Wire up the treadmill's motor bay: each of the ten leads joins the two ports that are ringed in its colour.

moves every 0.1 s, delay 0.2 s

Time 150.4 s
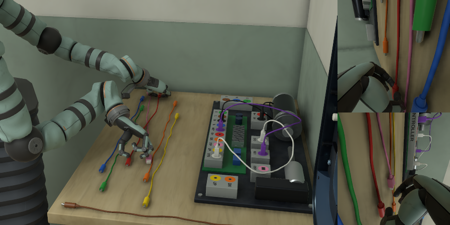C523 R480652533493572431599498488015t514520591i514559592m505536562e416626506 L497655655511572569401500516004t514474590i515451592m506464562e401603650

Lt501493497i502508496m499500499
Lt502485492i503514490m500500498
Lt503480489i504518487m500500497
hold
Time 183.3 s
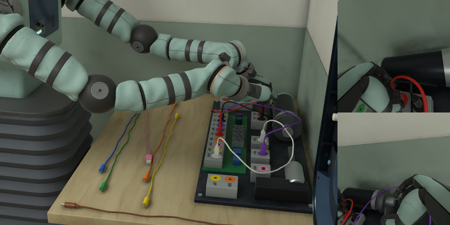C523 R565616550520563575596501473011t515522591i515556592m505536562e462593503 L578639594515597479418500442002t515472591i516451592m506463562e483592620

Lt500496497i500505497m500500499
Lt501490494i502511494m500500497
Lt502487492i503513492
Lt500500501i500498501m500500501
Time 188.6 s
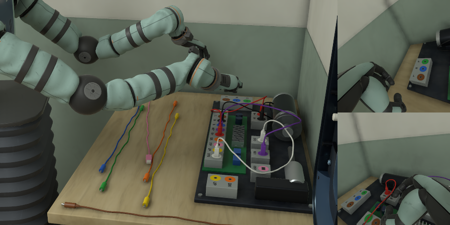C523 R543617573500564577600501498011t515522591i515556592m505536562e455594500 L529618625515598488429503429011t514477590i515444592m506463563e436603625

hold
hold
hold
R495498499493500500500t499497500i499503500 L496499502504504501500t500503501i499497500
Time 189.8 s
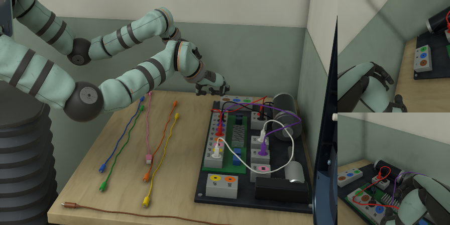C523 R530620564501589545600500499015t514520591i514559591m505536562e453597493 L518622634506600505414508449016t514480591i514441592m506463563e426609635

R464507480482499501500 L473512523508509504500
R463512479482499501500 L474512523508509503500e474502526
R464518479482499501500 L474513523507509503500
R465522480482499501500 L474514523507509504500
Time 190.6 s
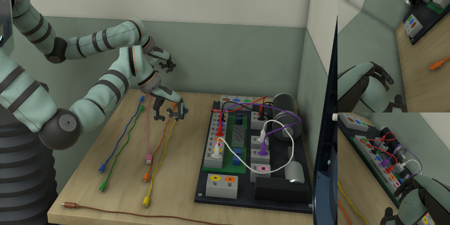C523 R501634545501600493600499500015t514520591i514559591m505536562e440610485 L496635655500596528403507477016t514480591i514441592m506463563e402611656

R480517490482500500500e493507507 L484515513508510504500
R486516493482500500500 L489514509508510504500
R491514496483499501500 L492513505508509504500
R496507498490499501500 L496507502505505502500
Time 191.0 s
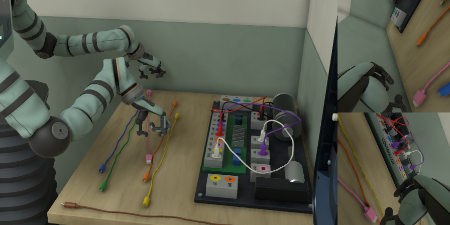C523 R491642540501594466600499501015t514520591i514559591m505536562e436613488 L488642662499592540400502492016t514480591i514441592m506463563e393609662

R498501499497500500500
R499499499 L499498498
hold
hold
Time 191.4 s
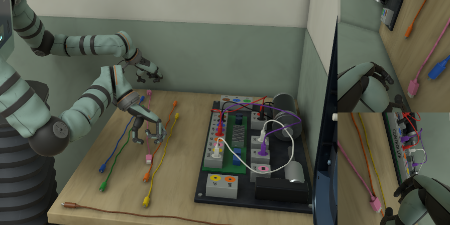C523 R490645539501589454600500502015t514520591i514559591m505536562e435614490 L487645664500589545400500499016t514480591i514441592m506463563e392608663

hold
hold
R499498498
hold
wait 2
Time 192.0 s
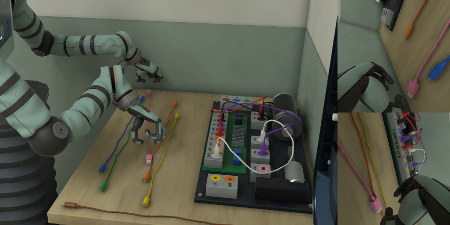C523 R490645539501589455600500502015t514520591i514559591m505536562e435614490 L486645663500589545400500499016t514480591i514441592m506463563e392608663

R499506500492500500500 L499503498505497501500
R500514500484500500500 L500508496511494501500
R500516499482501500500 L501510496513493501500
R499516499483501500500 L501509495513493501500
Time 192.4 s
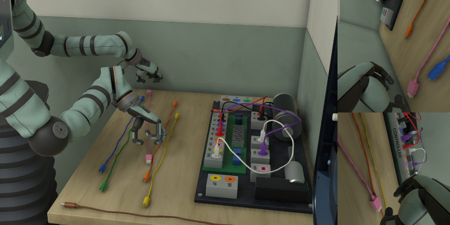C523 R490647538501585447600500502015t514520591i514559591m505536562e436614494 L486647663497587549400499496016t514480591i514441592m506463563e394610660

R499514499490500500500 L500509495512493501500
R499511499e504496503 L499509495512493500500
R499508499 L499509496508496500500
R499506499500500500500 L499509498
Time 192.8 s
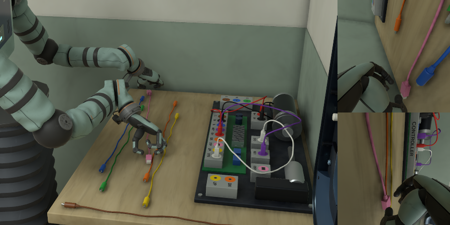C523 R490654538500573432600501501015t514520591i514559591m505536562e436613500 L487651662490576564401499485016t514480591i514441592m506463563e398615652

L499508499
L499506500
hold
Rt501500500
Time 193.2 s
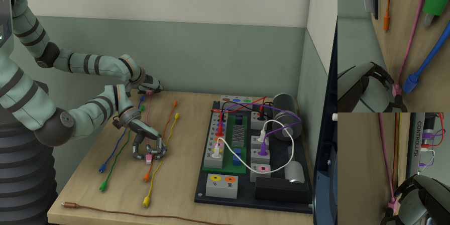C523 R490656538501573431600500501016t513520590i514559591m505536562e437613500 L487656662488573567402500483016t514480591i514441592m506463563e399616651

hold
Ri500500501
Rt501503500i500498500 Lt501497500i500503500
R499499499t501505500i500495500 L500498499t501495500i501505500
R499498499
Ri501495500 L499497499i501505500
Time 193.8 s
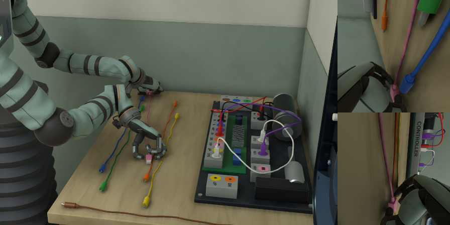C523 R490656538501573431600500501013t514521590i514558591m505536562e437613500 L487656662488573567401500483013t514478590i514443592m506463563e399616651

Ri501495500 Li500505500
Rt500501500 Lt500499500i500505500
Rt500502500i500495500 Lt500498500i500505500
Rt500497500i500495500 Lt500499499i500503499
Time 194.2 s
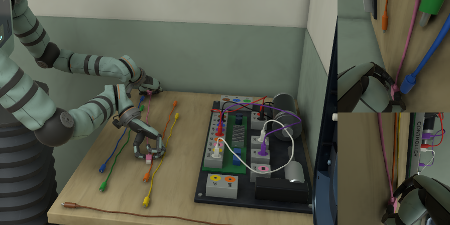C523 R490656538500573431600500501007t514524591i515553592m505536562e436613500 L487656662488573567401500483007t514475591i515448592m506463563e398616651

Ri500495500 Lt501492496i502509495m500500498
Ri501494500 Lt502485492i503514490m500500497
Ri501494500 Lt502483491i503516489
Ri501494499 Lt502482491i503517489m500500497
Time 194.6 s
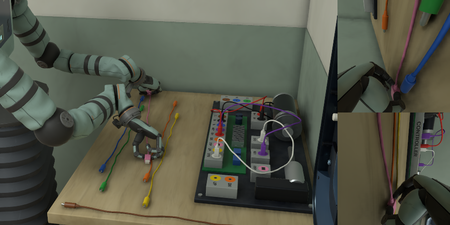C523 R490655538500573431600500501009t514521591i515549592m505536562e436613500 L487655662488573567401500483005t515474590i516450592m506463561e398616651

Ri501494499 Li503518488
Ri501493498 Lm500500497
Lt502482490
Rt501505498i501494496
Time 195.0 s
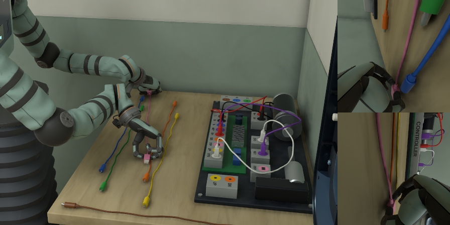C523 R490655538501573431600500501008t514521591i516547593m505536562e437613500 L487655662488573567401500483005t515474590i515450592m506463558e398616651

Rt501513495i502488491m500500498 Lm500500498
R499488498502500499500t502520491i504482486m500500497 L499487496498499499500
R500470498506501499500t502520490i504480485 L500468491495499498500e502499501
R500460498510502498500t503520489m500500497 L500458485491498497500m500500498e503500498
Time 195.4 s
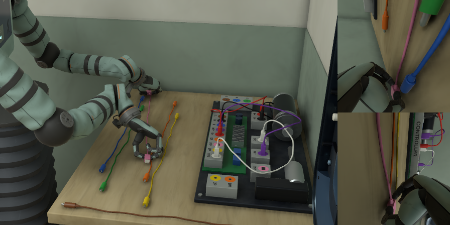C523 R490653538501574432600500501006t514523591i516547593m505536561e436613499 L487654661488574566402500482005t515474590i515450592m506463555e398616650

R501460498514503497500i504479484m500500497 L500459479487497495500
R502463497516503497500t503520488 L501462474485497494500
R502466497516503497500t503520488i505478483m500500497e499501492 L502465470484497495500
R502468497517503497500i505477482e500500493 L502467468484497495500
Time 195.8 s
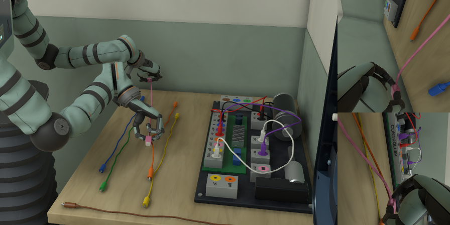C523 R491638538501586449600497497005t513524592i516548594m505536557e434615496 L487637652492586551402504479005t515474590i515450592m506463554e400617647

R503470497517503497500e499501495 L502469467484497494500
R502473497517503497500t504520488m500500498e499501496 L501472468484497494500
R501474497517503496500 L500475470484497494500
R501476497516504496500 L500478475484497494500e510502480
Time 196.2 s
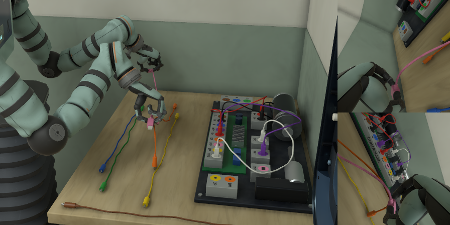C523 R492625538503596473599494492005t513524592i515548594m505536555e434615493 L489624637498596528404506473005t515474590i515450592m506463554e405621635

R501479497516504497500t504521487m500501499 L500481480484497494500e508499492
R501485499512502498500 L500487487488498496500e505498498
R500493500
R499497500501500499500 L499498499
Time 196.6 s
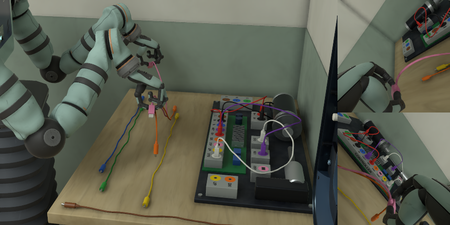C523 R493617538507600495599493486005t513524592i515547594m505537553e433616492 L489617628506600506406507468005t515474590i515450592m506463554e408621629

L499499500500500500500
R499499499 L499498499
R499499499
hold
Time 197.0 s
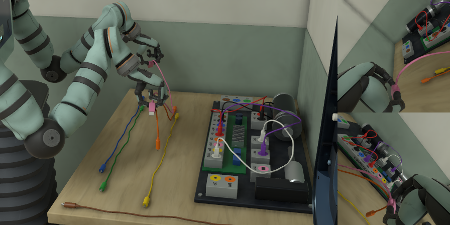C523 R493617538507600496599492485005t513524592i515547594m505537553e433616491 L489617628506600505406507468005t515474590i515450592m506463554e409621629

hold
B500499499
B499493490
B497481473
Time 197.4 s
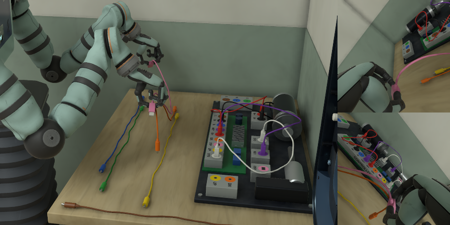C523 R493617538507600496599492485005t513524592i515548594m505537553e433616491 L489617628506600505406507468005t515474590i515450592m506463554e409621629

B496470456
B494462445
B494459441
B494462445
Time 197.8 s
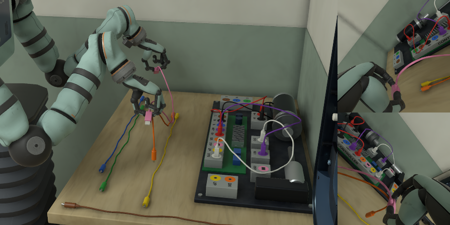C523 R490617512507600495596492474005t513524592i515547594m505537553e424616472 L497617602506600504402507479005t515474590i515450592m506463554e417621612

R498498504500500500500 B496470457
B497481474
hold
hold
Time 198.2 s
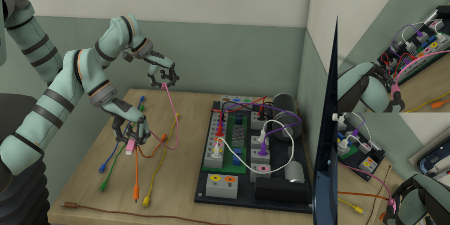C523 R482617482506600495592492461005t513524592i515547594m505537553e412616454 L501616570507600504401507492005t515474590i515450592m506463554e423621594

hold
hold
hold
hold
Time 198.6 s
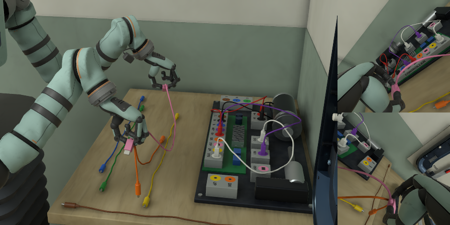C523 R483617485506600494592492461005t513524592i515547594m505537553e412616454 L501617573507600503401507492005t515474590i515450592m506463554e423621593

R498498498
hold
hold
hold
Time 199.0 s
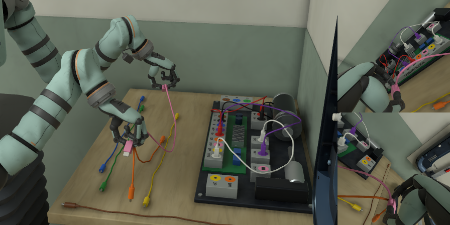C523 R482617484506600494592492461005t513524592i515547594m505537553e412616454 L501617572507600504401507492005t515474590i515450592m506463554e423621593

hold
hold
hold
hold
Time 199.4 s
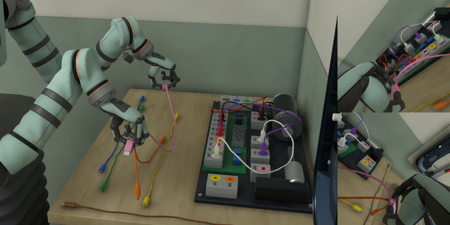C523 R482617484506600494592492461005t513524592i515547594m505537553e412616454 L501617572507600504401507492005t515474590i515450592m506463554e423621593

hold
hold
hold
hold
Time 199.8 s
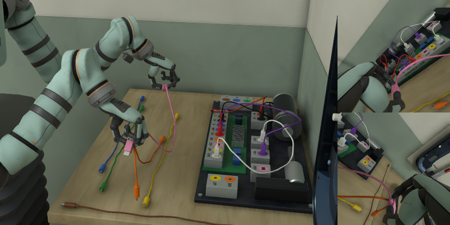C523 R482617484506600494592492461005t513524592i515547594m505537553e412616454 L501617572507600504401507492005t515474590i515450592m506463554e423621593

hold
hold
hold
hold
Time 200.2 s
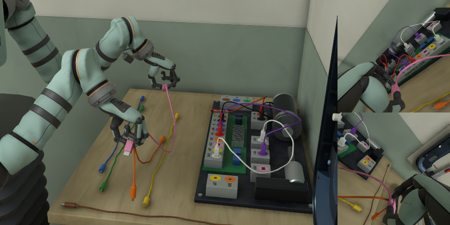C523 R482617484506600494592492461005t513524592i515547594m505537553e412616454 L501617572507600504401507492005t515474590i515450592m506463554e423621593

hold
hold
hold
hold
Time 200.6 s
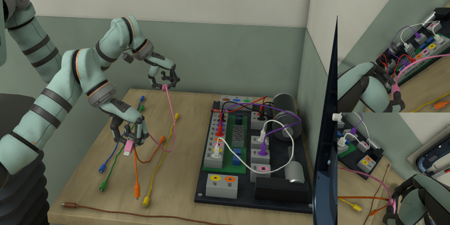C523 R482617484506600494592492461005t513524592i515547594m505537553e412616454 L501617572507600504401507492005t515474590i515450592m506463554e423621593

hold
hold
hold
hold
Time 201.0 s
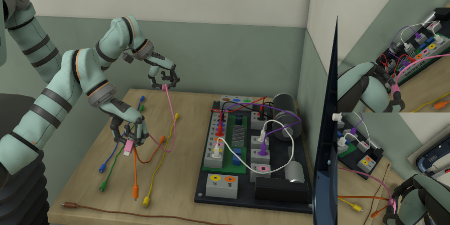C523 R482617484506600494592492461005t513524592i515547594m505537553e412616454 L501617572507600504401507492005t515474590i515450592m506463554e423621593

hold
hold
hold
hold
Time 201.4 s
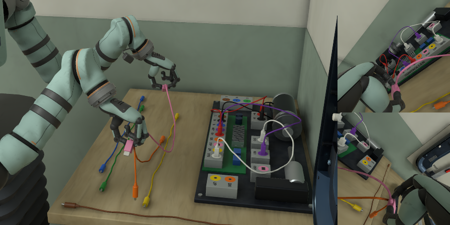C523 R482617484506600494592492461005t513524592i515547594m505537553e412616454 L501617572507600504401507492005t515474590i515450592m506463554e423621593

hold
hold
hold
hold
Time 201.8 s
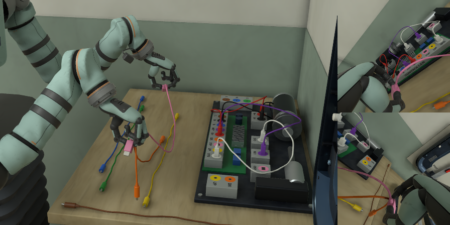C523 R482617484506600494592492461005t514524592i515547594m505537553e412616454 L501617572507600504401507492005t515474590i515450592m506463554e423621593

hold
hold
hold
hold
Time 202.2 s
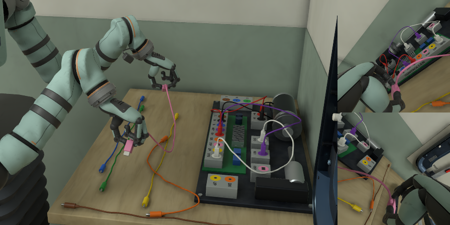C523 R482617484506600494592492461005t514524592i515547594m505537553e412616454 L501617572507600504401507492005t515474590i515450592m506463554e423621593

R500496499502497499500 L500496499496494497500
R502495499504495499500 L501495498492488494500e497501502
R504495499505494499500 L503495496491486493500e498500506
R506495499504494499500 L505496495492486493500e499500501
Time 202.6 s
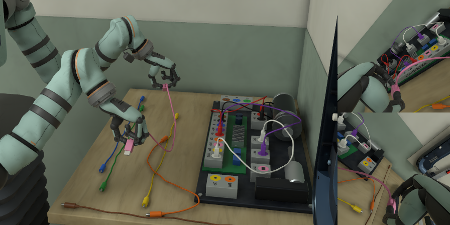C523 R483616484507600497593493464005t514524592i515547594m505537553e412615452 L502616572511599498402511483005t515474590i515450592m506463554e422621593

R509496500504494499500 L507497493492486493500e500501495
R512497499505494499500 L510498491491486493500e502500496
R514497499505494498500 L512499489491486493500e505498499
R514498499505493498500 L513500488491486493500e506497497
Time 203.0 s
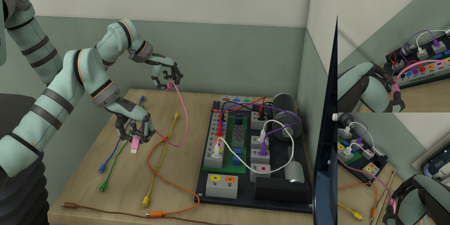C523 R487615484508600505596494473005t514524592i515547594m505537553e414612446 L506615568523597489410517461005t515474590i515450592m506463554e422622593

R515499499505493498500 L514501487491486493500e507497495
R517500499505494498500 L515501486491486493500e510496495
R518500499504494498500 L516501485491486493500e512494495
R518500500504494499500 L517500485491486492500e514493494
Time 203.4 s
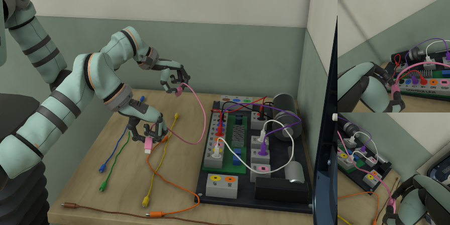C523 R495615484509599513598493482005t514524592i515547594m505537553e417609441 L513616562536592483422519440005t515474590i515450592m506463554e426620591

R518501500505494499500 L517497485491486492500e516492491
R518502500505494498500 L517495485491486493500e517490488
R518502499505494498500 L517493485491486493500e518488487
R517503499505494498500 L517493485491486493500e517488486
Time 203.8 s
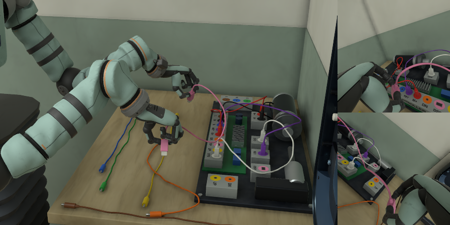C523 R504616484509598520599492491005t514524592i515547594m505537553e420605439 L522616556549585480439517422005t515474590i515450592m506463554e432617587

R516503500505494498500 L516498485491487493500e513491482
R516503500504494498500 L515503486491486493500t502482491i504518486m500499499e509492479
R514503500504494499500 L513511487491486493500
R512502500505494499500 L512519488491486493500
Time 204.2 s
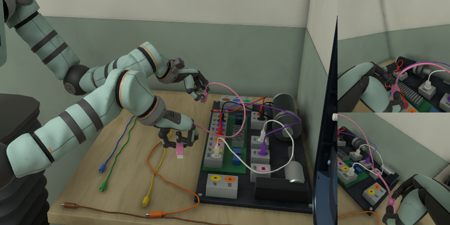C523 R512618484509596528600491499005t514524592i515547594m505537553e422602439 L530615549562576481459511409005t515474590i515450592m506463553e438612579

R509502500505494498500 L511523489492486493500
R508503500504494498500 L510526490492487493500
R505504499504494498500 L508534492494492495500
R503505500504494498500 L506538494497496498500
